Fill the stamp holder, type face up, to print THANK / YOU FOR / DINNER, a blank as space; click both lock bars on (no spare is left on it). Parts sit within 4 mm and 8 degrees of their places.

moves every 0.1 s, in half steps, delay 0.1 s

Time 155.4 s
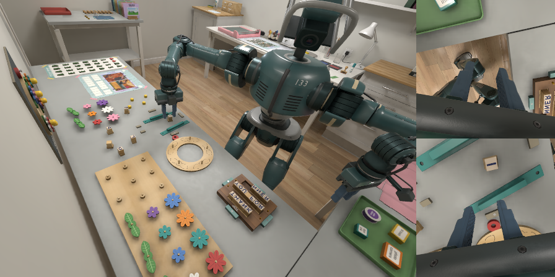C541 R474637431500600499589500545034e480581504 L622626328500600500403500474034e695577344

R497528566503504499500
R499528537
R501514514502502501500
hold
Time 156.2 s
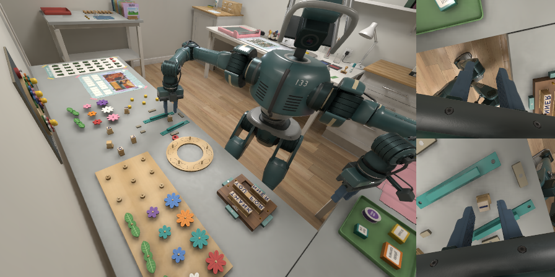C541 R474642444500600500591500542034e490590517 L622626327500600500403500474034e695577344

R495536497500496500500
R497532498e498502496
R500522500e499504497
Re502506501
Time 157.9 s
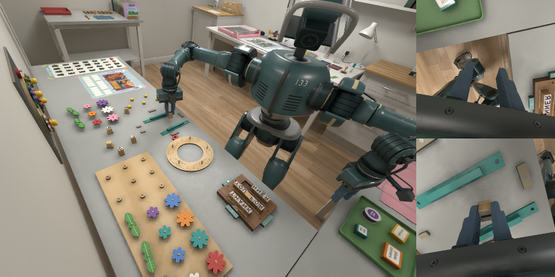C541 R473642443500600499590501544018e490590517 L622626328500600500403500474034e695577344

R504460428503496499500
R512482388500494500500
R529496363500492500500
R548502358500490500500e445426355
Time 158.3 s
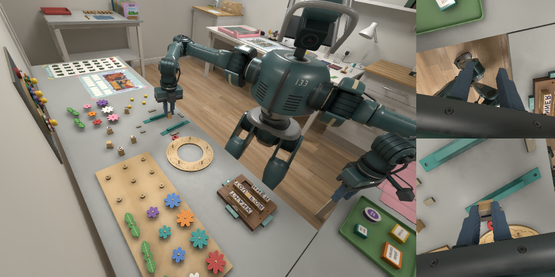C541 R475634426500600500588500547017e480581504 L622626328500600500403500474034e695577344

R572502366498490499500e463434352
R594500379497492501500e481446358
R612502395497492501500e495460361
R623502408498492499500e509470361
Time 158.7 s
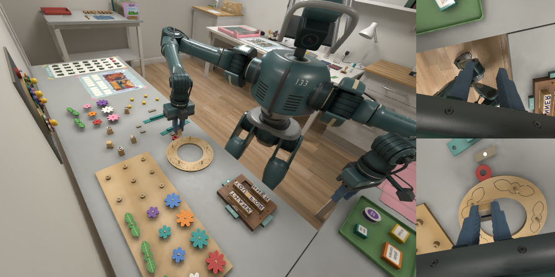C541 R491634399499600501585500553017e471567473 L622625327500600500403500474034e695577344

R633500419498490499500e521472365
R640500430498490499500e533476368
R640500435498492499500e546480369
R636500430499492497500e561488368
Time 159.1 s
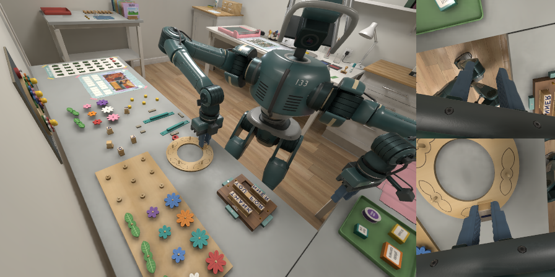C541 R519634383499600500581501559017e475561444 L622626327500600500403500474034e695577344

R630500417499492497500e574494370
R619500404498494499500
R606500398498496499500
R590500405498496499500
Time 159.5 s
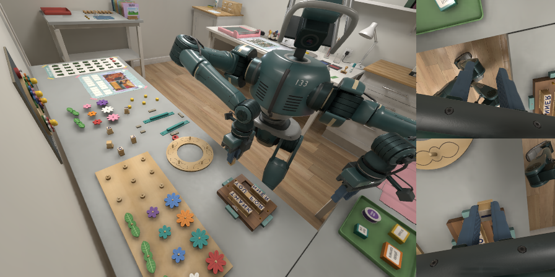C541 R545634365500600500578500563017e490559417 L622626327500600500403500474034e695577344

R570504423498496499500
R545512448
R523526470
R506546487
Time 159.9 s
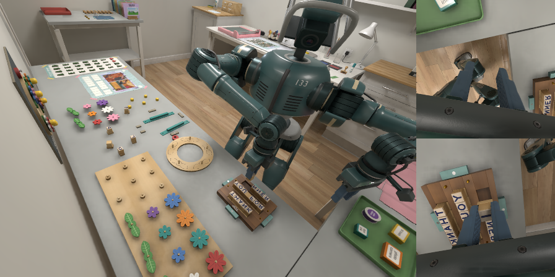C541 R558636351500600500577500564017e506563402 L622626327500600500403500474034e695577344

R499546497
R498526499
hold
hold
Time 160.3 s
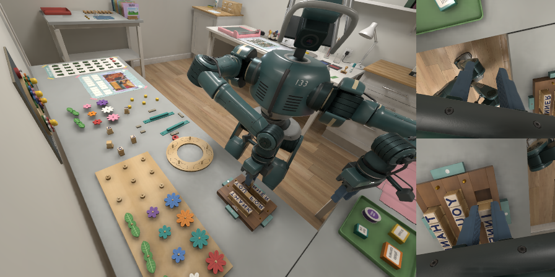C541 R559643350500600500577500564017e507567400 L622626327500600500403500474034e695577344

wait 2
R500500500
R501504498
R503506495
R502510497
R501510498
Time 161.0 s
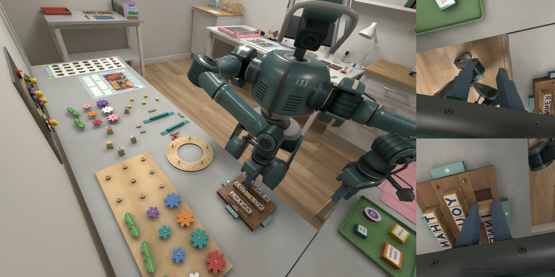C541 R559644349500600500577500564017e507568400 L622626327500600500403500474034e695577344

R501510498
R501510498
R501510498
R501510498
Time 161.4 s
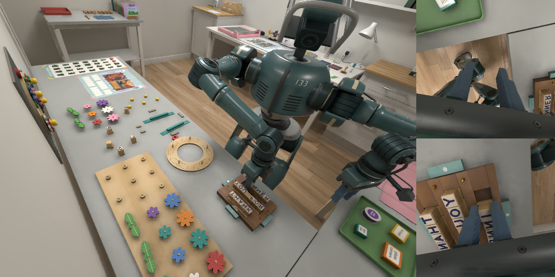C541 R559646349500600500577500564017e508569400 L622626327500600500403500474034e695577344

hold
R500502500
hold
hold
R500502500500500500517
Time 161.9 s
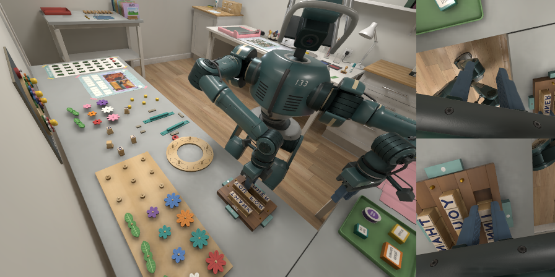C541 R559647349500600500577500564017e508570399 L622626328500600500403500474034e695577344

hold
hold
R500500500
R500482500
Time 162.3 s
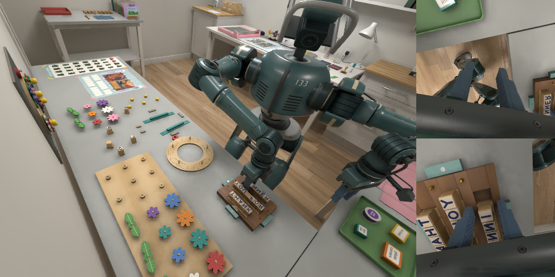C541 R559647349500600500577500564034e508570399 L622626327500600500403500474034e695577344

R500448500
R489436507
R473456521500502500500
R445482541500506500500e451472543
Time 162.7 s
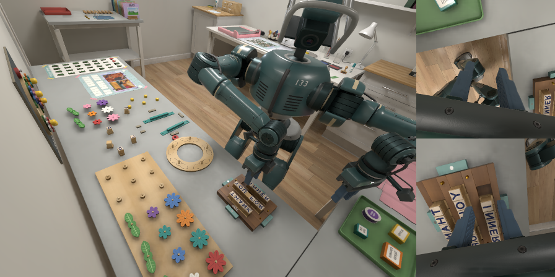C541 R558638350500600499577500564034e507565401 L622626327500600500403500474034e695577344

R412494561500510500500
R390500578500512500500
R381502585500512500500
R380500586502512501500
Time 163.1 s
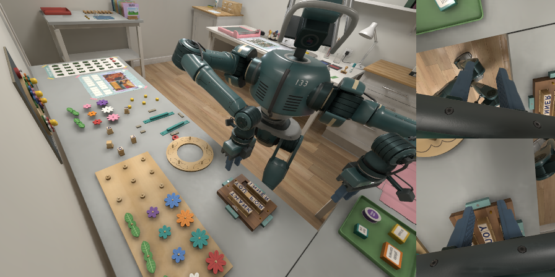C541 R539637363500600499581501558034e493561414 L622626327500600500403500474034e695577344

R383500586502512501500
R380500586502514501500e440504627
R380500586502514501500e451508632
R380500586502512501500e463514634
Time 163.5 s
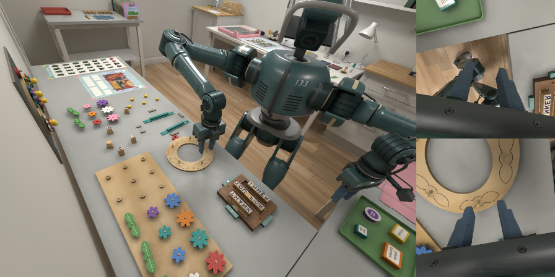C541 R514637381500600499586501550034e477561439 L622626327500600500403500474034e695577344

R381500585500512500500e477522631
R381502585501512498500e488530628
R381500585502512501500e498532623
R378500585502512501500e508532615
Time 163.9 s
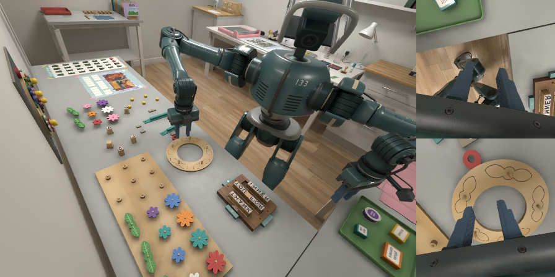C541 R490637399501600499590500543034e471566467 L622626328500600500403500474034e695577344

R378500585502514501500
R378500585502514501500
R379500584502512501500
R379498584502512501500
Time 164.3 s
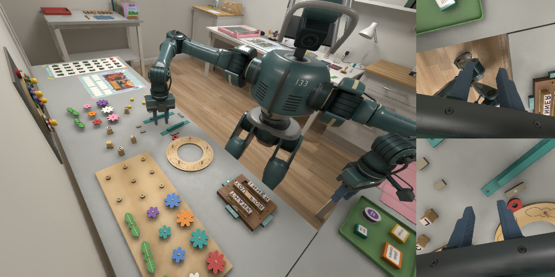C541 R465637417501600499594499534034e474573489 L622626327500600500403500474034e695577344

R378500585501512503500
R378500585501514503500
R378500585502514501500
R384502580502512501500
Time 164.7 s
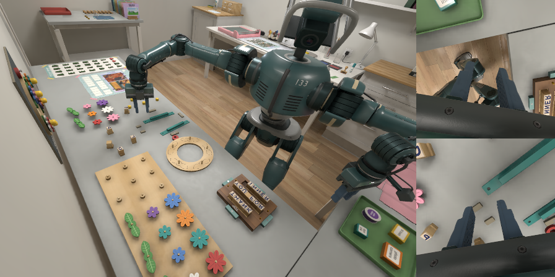C541 R440637435500600499597500525034e477579500 L622626328500600500403500474034e695577344

R397506571502510501500
R418516555501508503500
R443526536501506503500
R468526518
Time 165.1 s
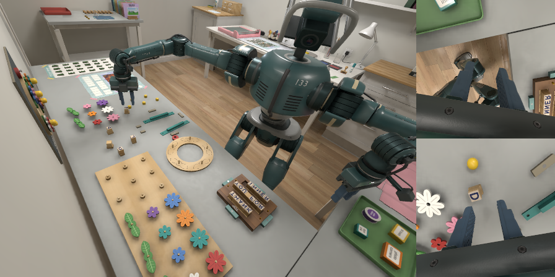C541 R421639449500600500598500518034e477579499 L622626327500600500403500474034e695577344

R487514506
hold
hold
R499516502500490500500
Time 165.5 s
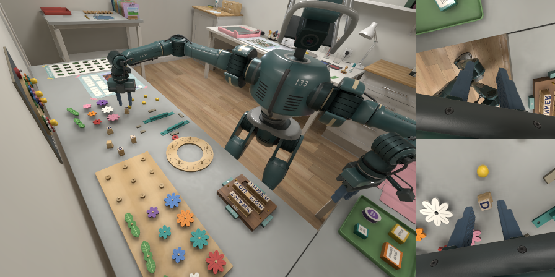C541 R418642450500600500598500518034e476579498 L622626327500600500403500474034e695577344

R498532503500484500500
R498536503500486500500
R498528499
R500516500
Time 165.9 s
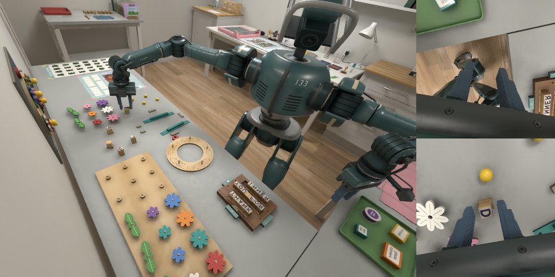C541 R418648451500600500597500526034e476580497 L622626327500600500403500474034e695577344

R500506500
hold
hold
R500500500500500500477
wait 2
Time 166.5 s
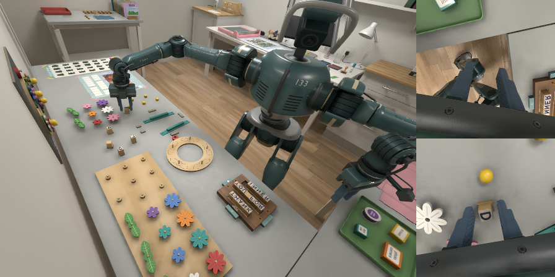C541 R418649451500600500597500526034e476580497 L622626327500600500403500474034e695577344

hold
hold
hold
R500478500500500500493
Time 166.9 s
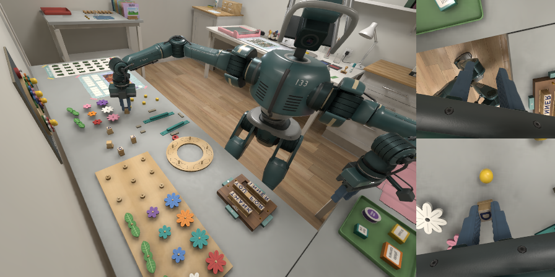C541 R418649451500600500597500526017e476580497 L622626327500600500403500474034e695577344

R500440500
R510422492
R530436478500498500500
R561462457501494498500
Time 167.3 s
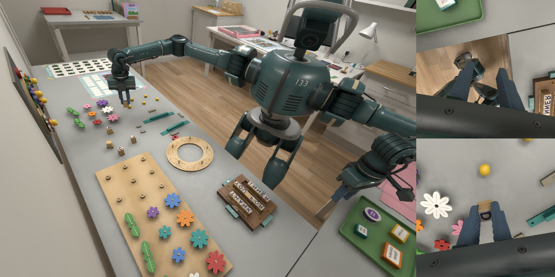C541 R420638450499600500597501526017e477579498 L622626327500600500403500474034e695577344

R593484435501492498500
R617496419500490500500
R625502412500488500500e497488493 Le499500502
R629502410498488499500
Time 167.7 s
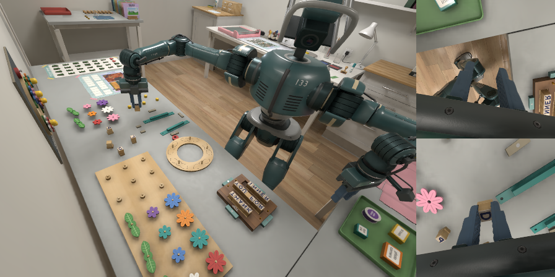C541 R439634436499600500595501532017e478580501 L622626327500600500403500474034e695577344

R629500407499488497500
R630502408499488497500e480470441
R629502407501488498500e476464427
R629500410500490500500e478462412
